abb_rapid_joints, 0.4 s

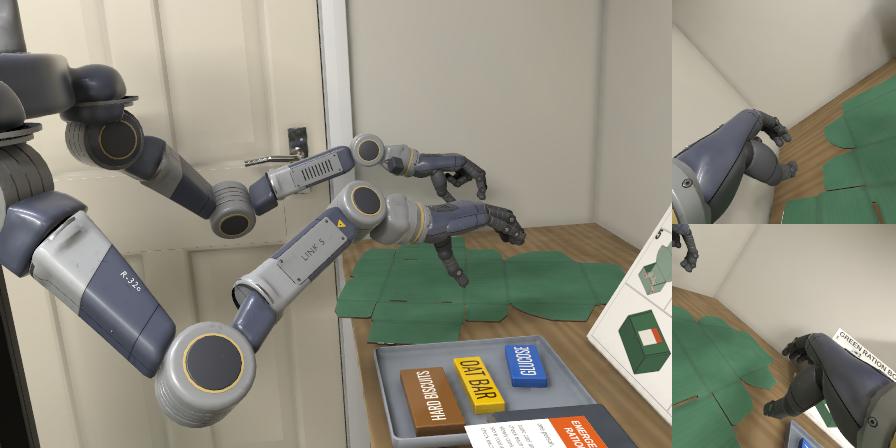R joints 14 51 -57 81 3 -46 40, 677 13 927, 54 17 -82, 78 25 57, 81, tips 15 -1 124, 21 94 126, 4 96 125, -12 96 122, -28 97 106. L joints 40 56 -40 61 40 -38 -7, 748 367 927, 53 0 -85, -85 0 -53, 31, tips 15 -24 124, 24 -69 125, 6 -70 125, -10 -40 67, -22 -39 60. Torso joints 503. Base. Camera 423 -884 1247, 4 96 -27, 100 -6 -6
T_ROB_R: MoveAbsJ [14.0,51.1,-57.4,80.6,3.3,-46.2,40.4], vmax, fine, tool0;
T_ROB_R: g_MoveTo 81.0;
T_ROB_R: Set_thumb [15.2,-1.2,124.4];
T_ROB_R: Set_index [21.0,93.9,125.6];
T_ROB_R: Set_middle [4.0,95.6,125.3];
T_ROB_R: Set_ring [-12.5,95.7,121.7];
T_ROB_R: Set_little [-28.2,96.8,106.3];
T_ROB_L: MoveAbsJ [39.9,56.0,-40.0,61.1,40.4,-37.6,-6.6], vmax, fine, tool0;
T_ROB_L: g_MoveTo 30.7;
T_ROB_L: Set_thumb [15.1,-24.0,124.3];
T_ROB_L: Set_index [23.8,-69.4,125.3];
T_ROB_L: Set_middle [6.0,-70.2,125.0];
T_ROB_L: Set_ring [-9.9,-40.0,66.6];
T_ROB_L: Set_little [-21.5,-39.0,59.9];
Set_torso [503.1];
Set_base [0.0,0.0,0.0];

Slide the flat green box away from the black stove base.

T_ROB_R: MoveAbsJ [13.5,47.0,-57.3,75.7,-1.2,-39.4,41.7], vmax, fine, tool0;
T_ROB_R: g_MoveTo 52.1;
T_ROB_R: Set_thumb [16.1,21.8,124.4];
T_ROB_R: Set_index [21.0,79.5,125.7];
T_ROB_R: Set_middle [4.0,84.3,125.3];
T_ROB_R: Set_ring [-12.5,83.3,121.7];
T_ROB_R: Set_little [-27.4,84.8,109.6];
T_ROB_L: MoveAbsJ [35.9,56.6,-40.1,47.6,48.3,-27.3,-16.5], vmax, fine, tool0;
T_ROB_L: g_MoveTo 6.8;
T_ROB_L: Set_thumb [16.6,-43.2,119.4];
T_ROB_L: Set_index [22.4,-59.2,122.8];
T_ROB_L: Set_middle [6.0,-60.0,122.5];
T_ROB_L: Set_ring [-9.9,-40.0,62.9];
T_ROB_L: Set_little [-20.7,-39.0,57.2];
Set_base [-0.1,0.0,0.0];
